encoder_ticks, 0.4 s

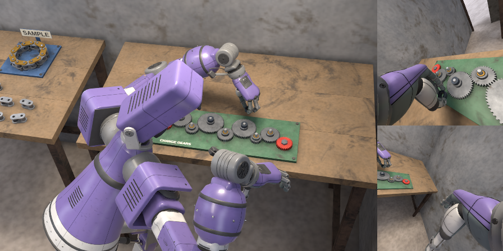R joints 83 103 9 118 111 -102 30, 320 -364 307, 0 0 -100, 100 0 0, 96, tips 15 -12 123, 21 106 124, 4 106 125, -13 107 122. L joints 104 36 -48 91 87 -84 -34, 576 94 82, 12 2 -99, -19 98 0, 16, tips 15 -31 124, 24 -61 125, 6 -62 125, -10 -42 56. Torso joints 297. Base. Camera -134 -956 1390, 27 61 -74, 88 -47 -6
2996,3216,2147,3394,3311,891,2390,96,15,-12,123,21,106,124,4,106,125,-13,107,122,3234,2453,1497,3081,3038,1096,1660,16,15,-31,124,24,-61,125,6,-62,125,-10,-42,56,297,0,0,2048

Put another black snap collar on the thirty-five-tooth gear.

2997,3215,2147,3394,3311,891,2391,96,15,-12,123,21,106,124,4,106,125,-13,107,122,3286,2266,1455,2911,3021,1093,1567,1,17,-46,119,23,-53,123,6,-55,122,-10,-42,56,297,0,0,2048
